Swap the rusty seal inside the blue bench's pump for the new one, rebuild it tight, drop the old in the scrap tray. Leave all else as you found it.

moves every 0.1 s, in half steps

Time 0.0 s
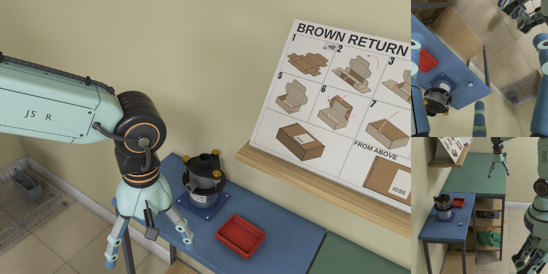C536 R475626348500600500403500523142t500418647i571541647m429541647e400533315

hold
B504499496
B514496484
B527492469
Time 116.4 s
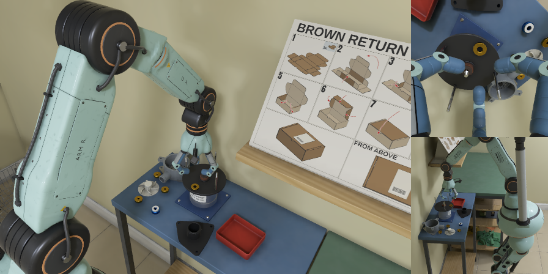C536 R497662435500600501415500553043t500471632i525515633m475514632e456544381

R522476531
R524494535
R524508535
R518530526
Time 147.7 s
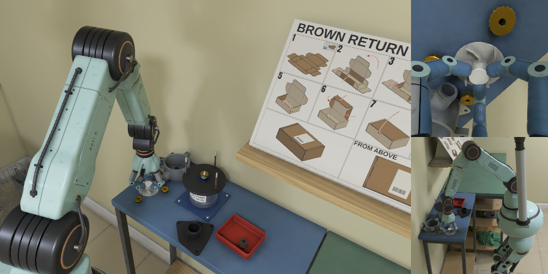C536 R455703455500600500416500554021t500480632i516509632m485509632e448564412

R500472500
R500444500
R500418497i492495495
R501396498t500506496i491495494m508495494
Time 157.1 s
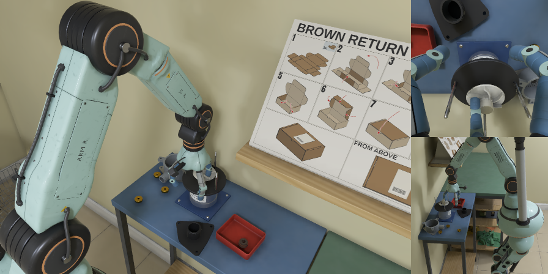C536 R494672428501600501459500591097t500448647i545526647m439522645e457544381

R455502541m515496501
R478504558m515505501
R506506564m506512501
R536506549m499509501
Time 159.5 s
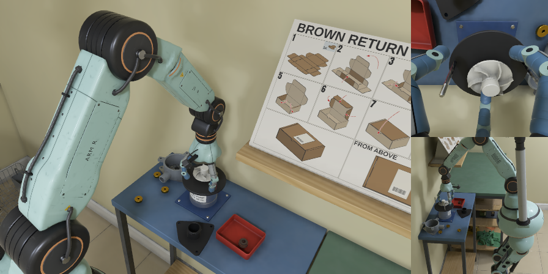C536 R503673436500600501457500590086t500448647i545526647m464533646e462550387

Rm484499501
Rm484498501
R504504495m484498501
R503504490m483498501
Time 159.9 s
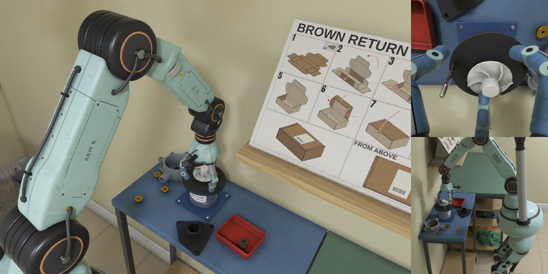C536 R503673436501600501457500590088t500448647i545526647m460532646e462549387

R504504488499502502500m484497501
R504504488m484496500
R504504488m485495500
R504504488m485494500
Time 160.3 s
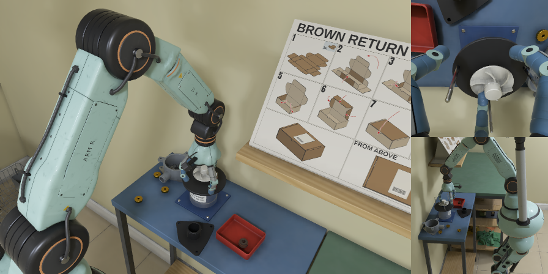C536 R502672433500600501457499590091t500448647i545526647m455533646e462548385

R505504486m486493500
R503504485m487491500
R501504486m489489500
R501504486m491487500
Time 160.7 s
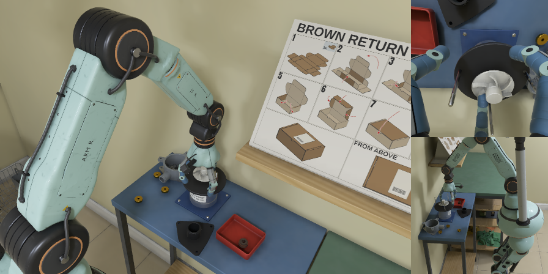C536 R502673431500600501456499590095t500448647i545526647m450536646e461548384

R501504486m493484500
R499502484m497484500
R497502483m499482500
R497502483m502480500
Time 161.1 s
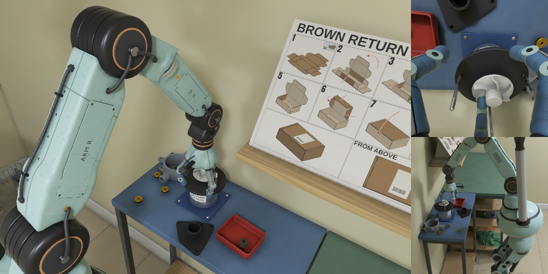C536 R501673430500600501456499590097t500448647i545526647m447537646e461547383

R495502484m504478500
R492502484m507476500
R501500498500500500500m510473500
Rm513472500
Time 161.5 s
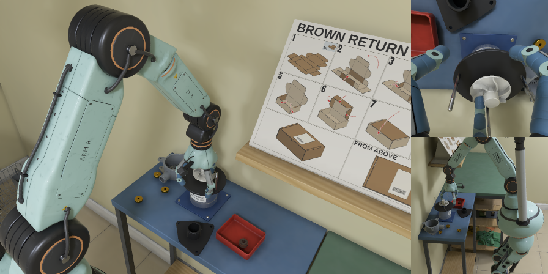C536 R500673430501600502454499589095t500448647i545526647m446531646e460546383

Rm514473499
Rm513474498
Rm515474498
Rm515474497
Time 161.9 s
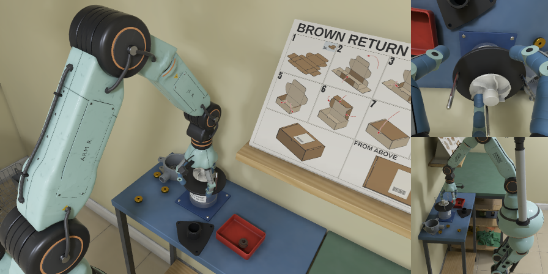C536 R500673431501600502454499589093t500448647i545526647m448529646e460546383

Rm516474497
Rt500497500i503502500m514475497
R503498492496508502500t500486500i512507500m504481500
R506496502495512504500m503481501
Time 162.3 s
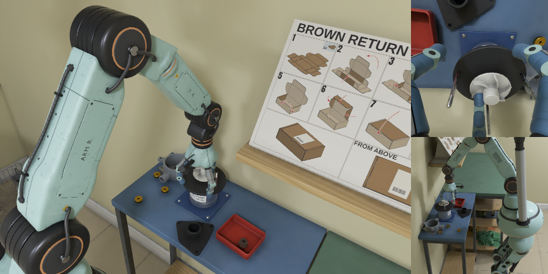C536 R500672431500600501456499590102t500440647i551530647m450528647e460547383

R508488503496512502500m501483501
R507478500m499484500
R502460501m497488500
R496440509m495490499
